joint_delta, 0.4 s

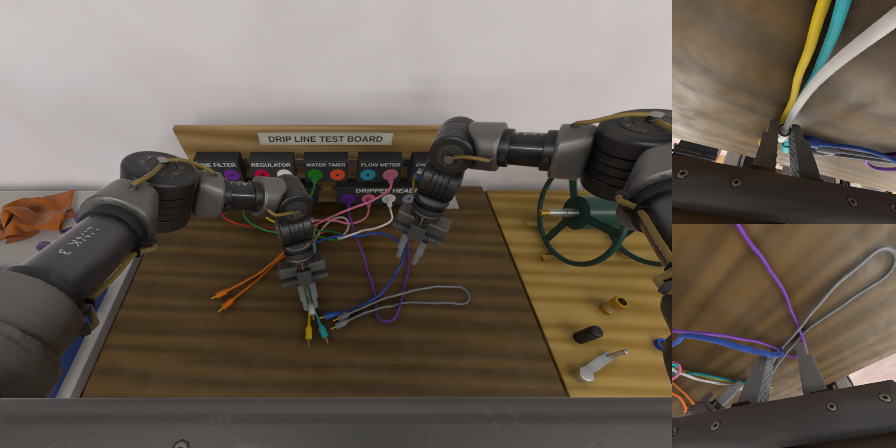R joints 82 26 -105 89 -71 13 3, 467 -173 115, -30 16 -94, -50 -87 1, 28. L joints 71 6 -114 72 -65 25 -9, 383 64 23, -56 -15 -82, 26 -97 0, 14. Torso joints 858. Base. Head 0 54. Camera 123 0 724, 58 0 -81, 0 -100 0

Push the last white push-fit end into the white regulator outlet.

R500500500500500500500499 L529516525548479501527486 B500500500
